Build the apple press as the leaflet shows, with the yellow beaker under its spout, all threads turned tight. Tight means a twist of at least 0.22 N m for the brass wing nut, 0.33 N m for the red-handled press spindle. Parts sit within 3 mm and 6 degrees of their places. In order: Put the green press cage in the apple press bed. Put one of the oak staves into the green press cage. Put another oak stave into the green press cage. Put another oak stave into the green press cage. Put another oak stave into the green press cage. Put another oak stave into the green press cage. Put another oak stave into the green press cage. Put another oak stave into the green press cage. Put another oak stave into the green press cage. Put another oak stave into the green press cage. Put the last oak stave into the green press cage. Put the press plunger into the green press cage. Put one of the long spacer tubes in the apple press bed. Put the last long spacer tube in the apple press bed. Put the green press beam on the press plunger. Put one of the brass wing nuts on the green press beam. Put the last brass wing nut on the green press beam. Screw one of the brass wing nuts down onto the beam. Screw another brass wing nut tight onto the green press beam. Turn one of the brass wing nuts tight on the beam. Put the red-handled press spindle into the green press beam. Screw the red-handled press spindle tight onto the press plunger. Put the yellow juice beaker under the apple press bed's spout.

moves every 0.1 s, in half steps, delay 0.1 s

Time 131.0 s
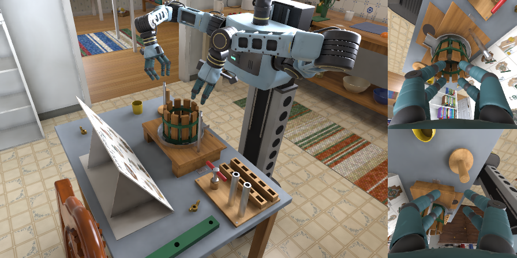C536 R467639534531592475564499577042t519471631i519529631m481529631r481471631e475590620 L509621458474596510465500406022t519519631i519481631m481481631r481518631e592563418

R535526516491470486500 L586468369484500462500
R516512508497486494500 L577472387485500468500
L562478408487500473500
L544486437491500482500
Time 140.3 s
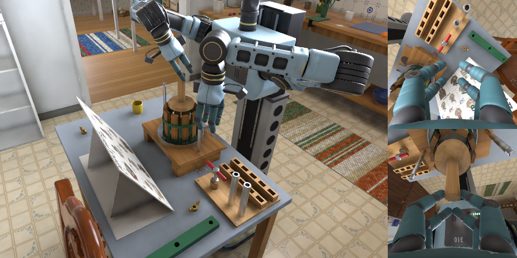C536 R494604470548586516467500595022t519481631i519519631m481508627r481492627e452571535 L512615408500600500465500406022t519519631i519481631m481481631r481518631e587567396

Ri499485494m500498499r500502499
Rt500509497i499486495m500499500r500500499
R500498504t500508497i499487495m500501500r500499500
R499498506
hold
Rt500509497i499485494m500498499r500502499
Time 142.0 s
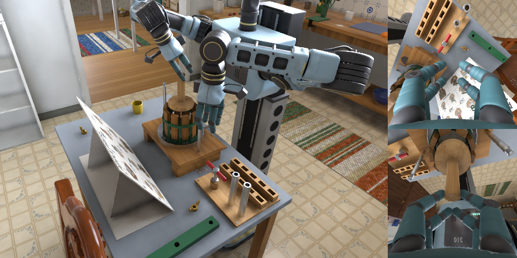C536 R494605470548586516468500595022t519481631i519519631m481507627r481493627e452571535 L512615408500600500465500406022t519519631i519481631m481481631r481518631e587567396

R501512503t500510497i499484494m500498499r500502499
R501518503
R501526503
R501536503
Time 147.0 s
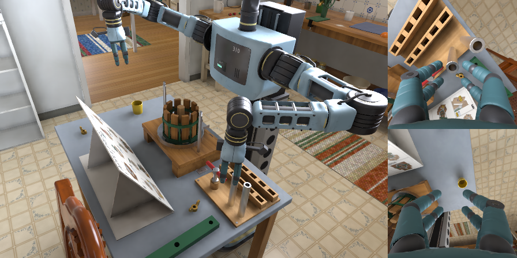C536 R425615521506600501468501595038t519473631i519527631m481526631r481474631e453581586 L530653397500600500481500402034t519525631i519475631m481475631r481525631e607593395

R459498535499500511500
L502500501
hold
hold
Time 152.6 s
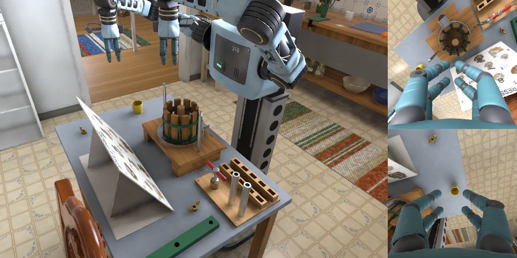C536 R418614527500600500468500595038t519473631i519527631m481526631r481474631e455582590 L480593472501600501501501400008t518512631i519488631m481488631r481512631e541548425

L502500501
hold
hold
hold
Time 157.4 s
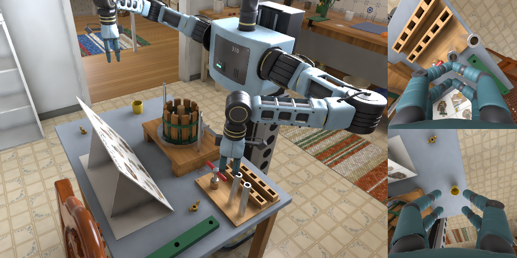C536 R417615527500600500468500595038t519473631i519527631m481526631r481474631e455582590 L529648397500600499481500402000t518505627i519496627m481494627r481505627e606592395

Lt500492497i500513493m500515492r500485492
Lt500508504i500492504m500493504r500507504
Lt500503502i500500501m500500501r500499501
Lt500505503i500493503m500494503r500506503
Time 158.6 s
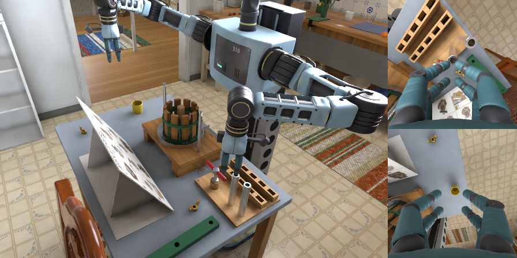C536 R418614526500600500468500595038t519473631i519527631m481526631r481474631e455582590 L530646397500600500481500402007t518512631i519488631m481488631r481511631e606592395

hold
hold
hold
hold
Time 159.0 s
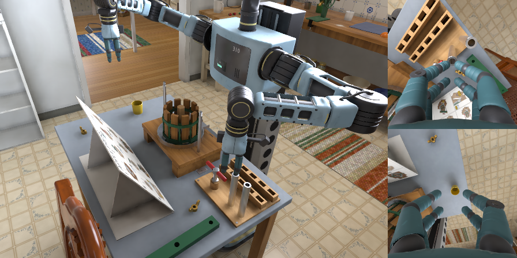C536 R418614526500600500468500595038t519473631i519527631m481526631r481474631e455582590 L530646397500600500481500402007t518512631i519488631m481488631r481511631e606592395

hold
hold
hold
hold
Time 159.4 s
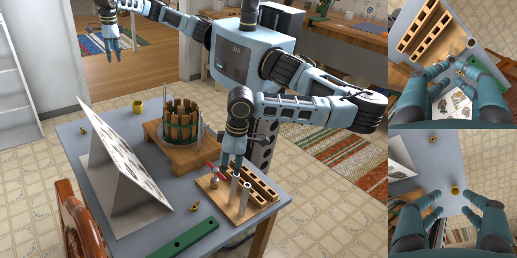C536 R418614526500600500468500595038t519473631i519527631m481526631r481474631e455582590 L530646397500600500481500402007t518512631i519488631m481488631r481511631e606592395

hold
hold
hold
hold
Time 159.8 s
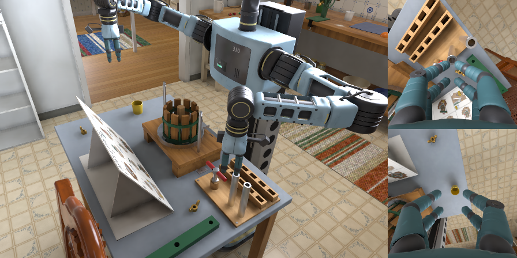C536 R418614526500600500468500595038t519473631i519527631m481526631r481474631e455582590 L530646397500600500481500402007t518512631i519488631m481488631r481511631e606592395

hold
hold
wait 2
Lt500512500i500488500m500488500r500512500
Lt500514500i500487500m500487500r500514500
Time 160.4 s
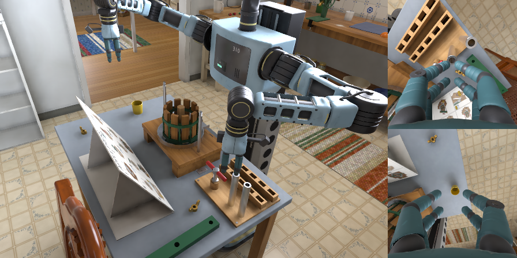C536 R418614526500600500468500595038t519473631i519527631m481526631r481474631e455582590 L530646397500600500481500402008t518512631i519488631m481488631r481512631e606592395

Lr500512500
Lt500505500i500494500m500494500
hold
hold
hold
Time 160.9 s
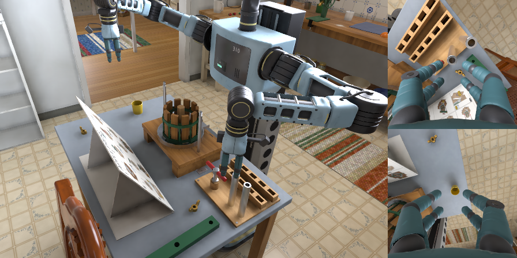C536 R418614526500600500468500595038t519473631i519527631m481526631r481474631e455582590 L530646397500600500481500402033t518525631i519475631m481476631r481525631e606592395

hold
L502504501
L502512501
L501522503
L501528503
L501534503
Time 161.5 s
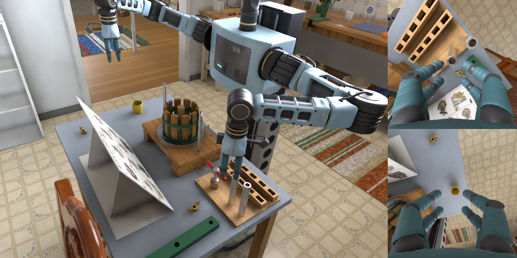C536 R418614526500600500468500595038t519473631i519527631m481526631r481474631e455582590 L530648397500600500481500402033t518525631i519475631m481476631r481525631e606592395

L502536501
L502540501
L502538501
L502532501
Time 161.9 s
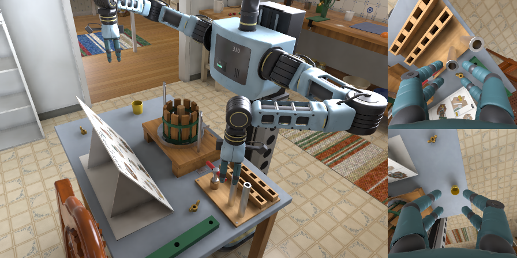C536 R418614526500600500468500595038t519473631i519527631m481526631r481474631e455582590 L530654397500600500481500402033t518525631i519475631m481476631r481525631e606593395

L502520501
hold
hold
hold
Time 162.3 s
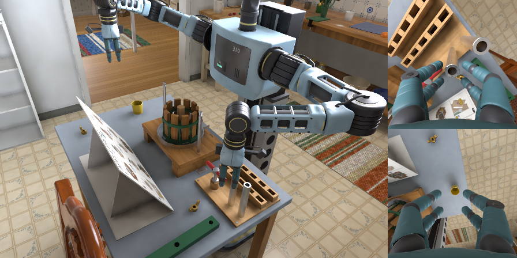C536 R418614526500600500468500595038t519473631i519527631m481526631r481474631e455582590 L530657397500600500481500402033t518525631i519475631m481476631r481525631e606593395

hold
Lt500488500i500511500m500511500r500488500
hold
Lt500489500i500511500m500511500r500489500
Lt500494498i500510497m500510497r500490497
Lt500486493i500522489m500519490r500481490
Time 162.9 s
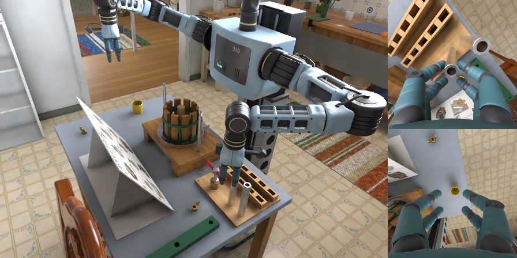C536 R418614526500600500468500595038t519473631i519527631m481526631r481474631e455582590 L530657397500600500481500402018t518516632i519482632m481485631r481515631e606593395

Lt500481490i500530484m500524486r500475486
L502498501t500484492i500526487m500517491r500483490
L502494501t500482492i500528486m500516492r500484491
L502490501t500484493i500526488m500513494r500487493
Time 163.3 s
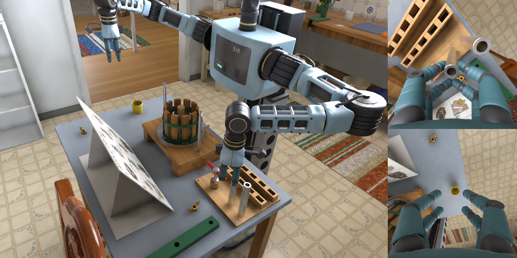C536 R418614526500600500468500595038t519473631i519527631m481526631r481474631e455582590 L530657397500600500481500402014t518514630i519484631m481494626r481505627e606593395

L502484501t500489496i500518493m500506498r500493498
L502484501t500491497i500515495m500503499r500497499
hold
L501492503
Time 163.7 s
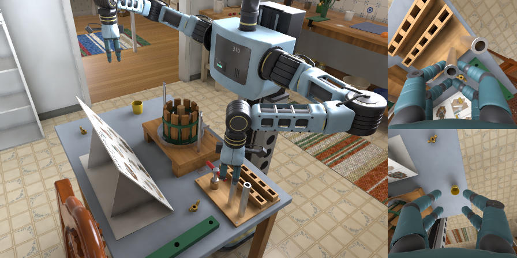C536 R418614526500600500468500595038t519473631i519527631m481526631r481474631e455582590 L530655397500600500481500402015t518515631i519483631m481494628r481506628e606593395

Lt500489496i500518493m500506497r500494497
Lt500488495i500520491m500508496r500491496
Lt500486495i500522490m500510495r500489495
Lt500485494i500524489m500512494r500488494
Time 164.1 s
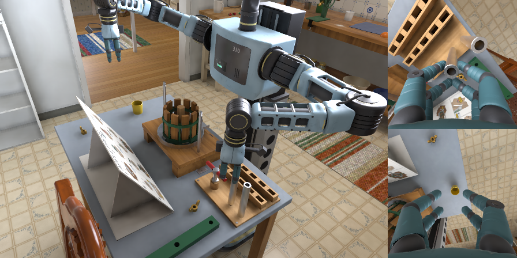C536 R418614526500600500468500595038t519473631i519527631m481526631r481474631e455582590 L530655397500600500481500402015t518515631i519484631m481494627r481506628e606593395

L500484500t500483493i500527487m500515492r500485492
L500458500r500486492
L502428501i500526487m500514493
L502404501t500484493i500525488m500513493r500487493
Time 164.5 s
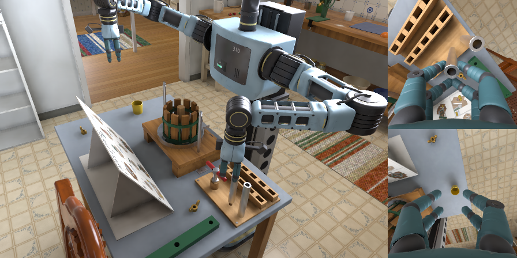C536 R418614526500600500468500595038t519473631i519527631m481526631r481474631e455582590 L530651397500600500481500402015t518515631i519484631m481495627r481505628e606593395

L486390513
L458384537500498500500
L427388566500494500500m500512493e408424481
L404400592501492498500t500485494i500524488r500488493e384408484
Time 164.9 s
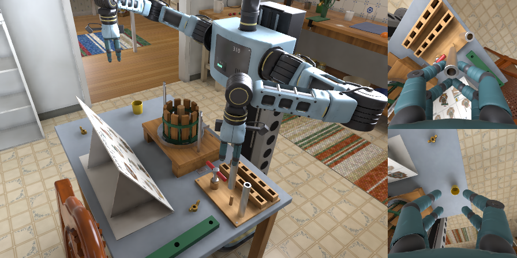C536 R418614526500600500468500595038t519473631i519527631m481526631r481474631e455582590 L526635400500600500482499402015t518515631i519484631m481495627r481505628e604590394

L397412611501490498500m500512494
L397420624503490499500
L403424634502490501500
L407424639502490501500
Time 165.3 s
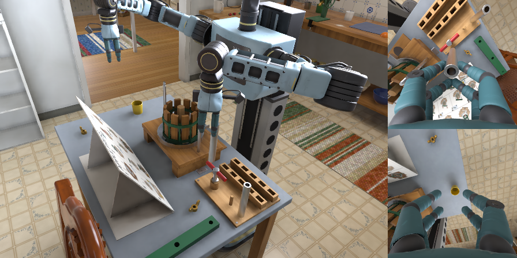C536 R418614526500600500468500595038t519473631i519527631m481526631r481474631e455582590 L511621415501600500486500401015t518515631i519484631m481494628r481505628e585576392

L413424644502488501500e372420550
L419424647504488502500e378422565
L423428652504488502500
L427434656504490502500
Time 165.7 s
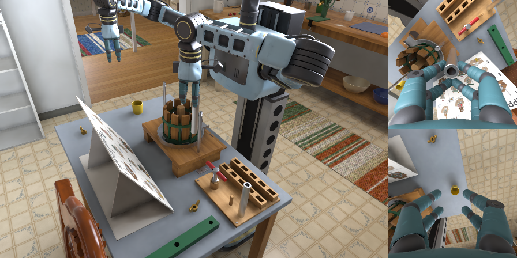C536 R418614526500600500468500595038t519473631i519527631m481526631r481474631e455582590 L497610437501600500492500400015t518515631i519484631m481494628r481505628e565563399

L428440659504490502500
L430446660504488502500
L429450662502488501500
L429450662501488503500
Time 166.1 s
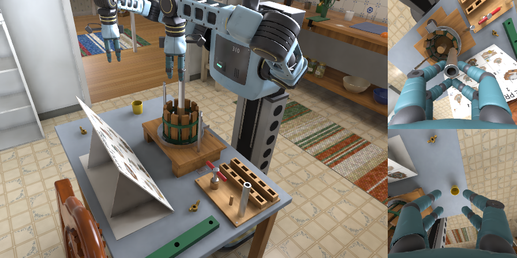C536 R418614526500600500468500595038t519473631i519527631m481526631r481474631e455582590 L485600460501600501498501400015t518515631i519484631m481494628r481505628e547554412

L428454659501488503500
L427458656503488504500
L437476634
L453502598504494502500
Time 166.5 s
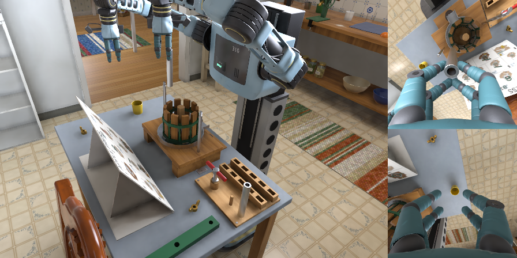C536 R418615527500600500468500595038t519473631i519527631m481526631r481474631e455582590 L473593485501600501504500400015t518515631i519484631m481494628r481505628e533550433

L472518558
hold
L495510509501498503500
Lt501485494i499525488
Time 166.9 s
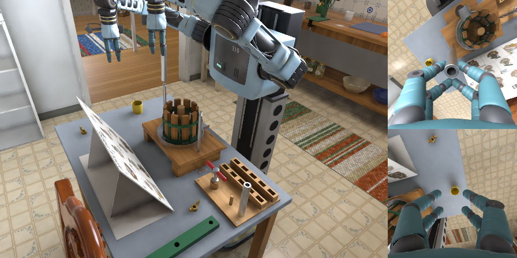C536 R418615526500600500468500595038t519473631i519527631m481526631r481474631e454582590 L468595494501600502506502400015t518515631i519484631m481494628r481505628e527552445

L502500501
hold
hold
hold
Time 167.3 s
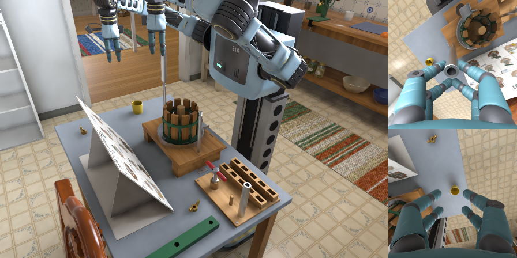C536 R418614527500600500468500595038t519473631i519527631m481526631r481474631e455582590 L468595495500600501507501400015t519515631i519484631m481494628r481505628e526552446

hold
L505498496
hold
hold
hold
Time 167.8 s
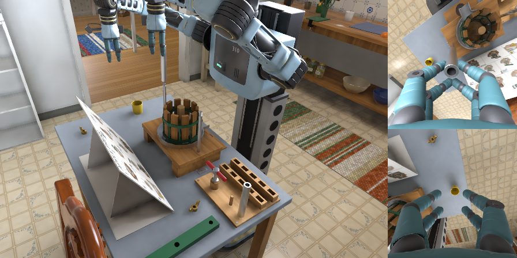C536 R418614526500600500468500595038t519473631i519527631m481526631r481474631e455582590 L468595494500600502507502400015t519515631i519484631m481494628r481505628e527552446

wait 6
L504502500
L504506500502500501500
L504510500
L504514500
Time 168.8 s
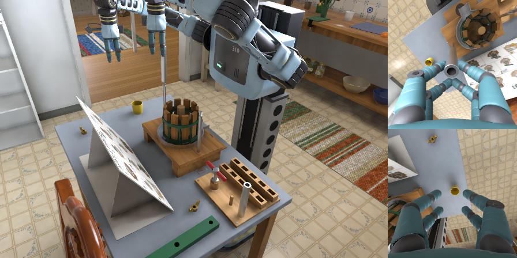C536 R418614526500600500468500595038t519473631i519527631m481526631r481474631e455582590 L468596494500600502507502400015t519515631i519484631m481494628r481505628e527552445

L503520499
L504526500
L505530498
L504532500
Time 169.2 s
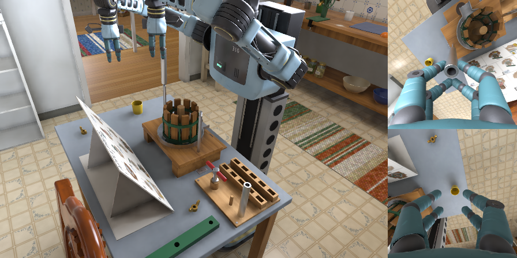C536 R418614526500600500468500595038t519473631i519527631m481526631r481474631e455582590 L468598494500600502507502400015t519515631i519484631m481494628r481505628e526553444

L504524500
L503514499
hold
hold
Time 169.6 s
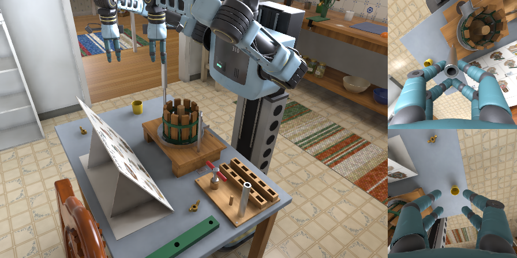C536 R418614526500600500468500595038t519473631i519527631m481526631r481474631e455582590 L468603494500600502507502400015t519515631i519484631m481494628r481505628e526554443

hold
hold
L504516497
L504538497
L503572499
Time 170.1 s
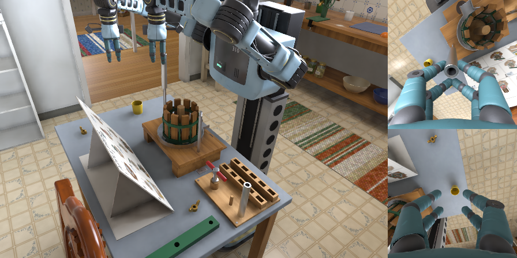C536 R418614526500600500468500595038t519473631i519527631m481526631r481474631e455582590 L468603494500600502507502400015t519515631i519484631m481494628r481505628e526554443

L503598499
L504618500
L504626500
L504622500
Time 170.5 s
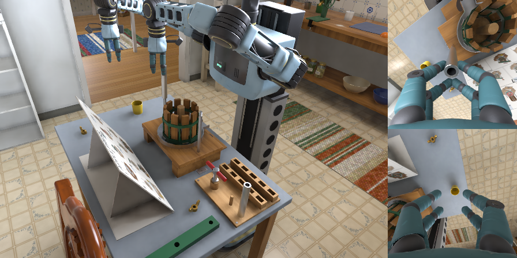C536 R418614526500600500468500595038t519473631i519527631m481526631r481474631e455582590 L468616494500600502507502400015t519515631i519484631m481494628r481505628e524558440

L505612498t500486495i500525487
L505592498
L504570500
L503546499
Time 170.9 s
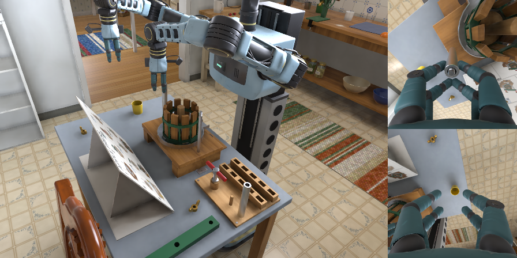C536 R418614526500600500468500595038t519473631i519527631m481526631r481474631e455582590 L468635494500600502507502400015t519515631i519484631m481494628r481505628e521564439

L503528499
L503514499
hold
Li501524488m500511494r500489494
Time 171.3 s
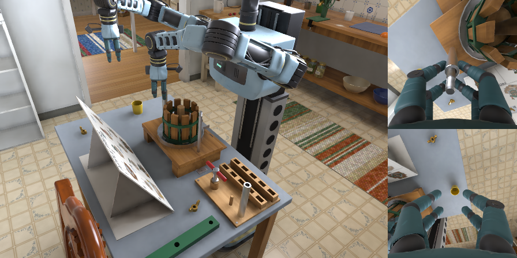C536 R418614527500600500468500595038t519473631i519527631m481526631r481474631e455582590 L468641494500600502507502400015t519515631i519484631m481494628r481505628e519566439

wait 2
Lt500493497i500512495m500506497r500494497
Lt500501500i500501500m500501500r500499500
Lt500502500i500498500m500498500r500502500
Lt500504500i500496500m500496500r500504500
Lt500509500i500490500m500487501r500513501
Lt500509500i500490500m500486502r500514502
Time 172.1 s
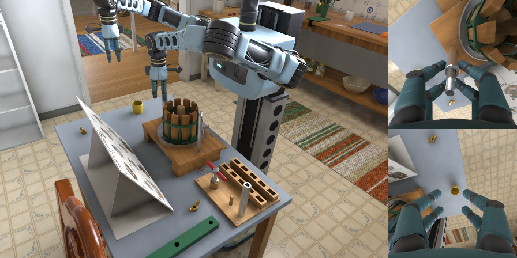C536 R418614526500600500468500595038t519473631i519527631m481526631r481474631e455582590 L468641494500600502507502400020t519518631i519482631m481492628r481508628e519566439

Lt500505500i500494500m500487503r500513503
Li500499500m500491502r500509502
hold
hold
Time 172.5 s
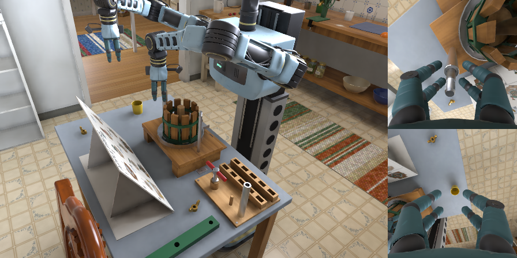C536 R418614526500600500468500595038t519473631i519527631m481526631r481474631e455582590 L468641494500600502507502400036t519525631i519474631m481478630r481522631e519566439

Lr500502500
Lm500499500
L503478499
L503440499
L506400497
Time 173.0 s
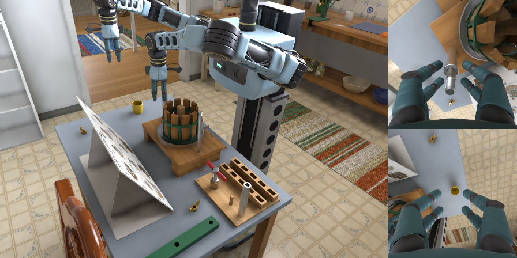C536 R418615526500600500468500595038t519473631i519527631m481526631r481474631e455582590 L468640494500600502507502400034t519525631i519475631m481476631r481525631e519566439

L510370489
L528378463
L549412424
L572450389
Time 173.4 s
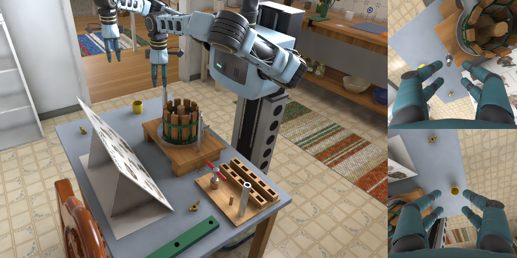C536 R418614527500600500468500595038t519473631i519527631m481526631r481474631e455582590 L470622492500600502507502400034t519525631i519475631m481475631r481525631e523560438

L585478364
L592492354e602488382
L595498353
L597500354
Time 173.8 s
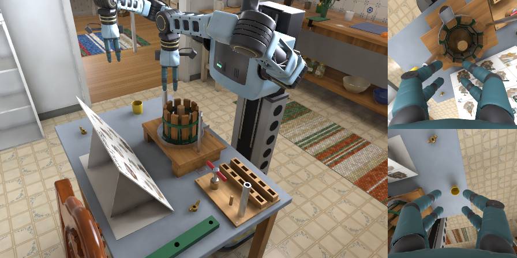C536 R418614526500600500468500595038t519473631i519527631m481526631r481474631e455582590 L482618472499600503507503400034t519525631i519475631m481475631r481525631e536555421

L597500354496500498500
L597502354
L596504351
L595510353
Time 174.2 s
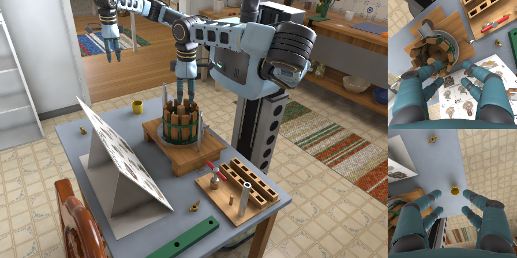C536 R418614526500600500468500595038t519473631i519527631m481526631r481474631e455582590 L496618450499600502507502400034t519525631i519475631m481475631r481525631e556557405

L594522355
L592538359e631572456
L590554362e629578468
L588564366
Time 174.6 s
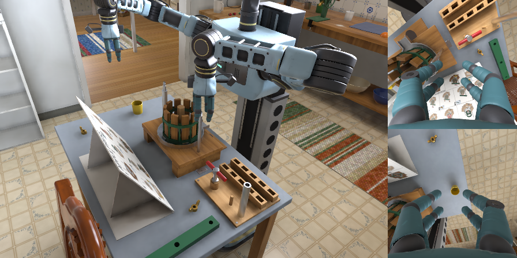C536 R418614526500600500468500595038t519473631i519527631m481526631r481474631e455582590 L510621428499600502507502400034t519525631i519475631m481475631r481525631e577567395

L587570367496500498500
L586574369
L586574369
L586578369
